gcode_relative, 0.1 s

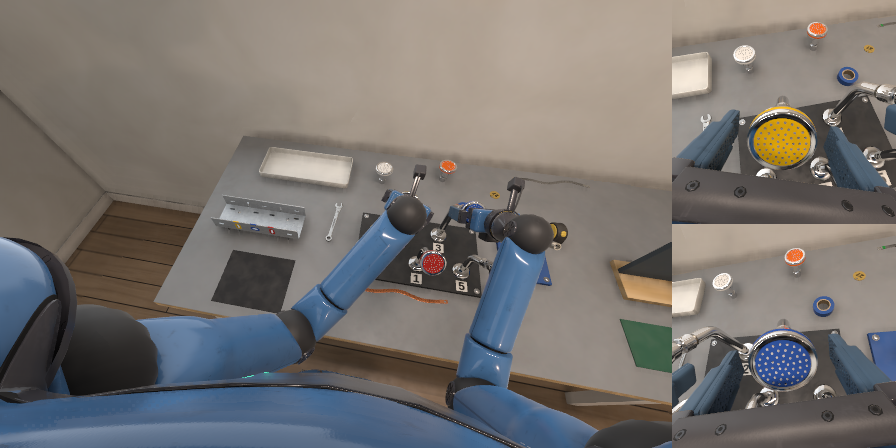R 589 -256 259, 70 12 -70, 12 -99 -5, 94. L 591 -88 259, 70 -12 -70, -31 -94 -14, 94. Base. Camera 99 13 868, 54 10 -84, 19 -98 0

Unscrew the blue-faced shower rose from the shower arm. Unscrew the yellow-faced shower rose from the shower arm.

T1 G91 G1 X0.0 Y-0.1 Z0.5 A0.1 B0.0 C-0.1 S54.0
T2 G91 G1 X-0.4 Y0.7 Z0.2 A0.0 B0.0 C0.0 S54.0
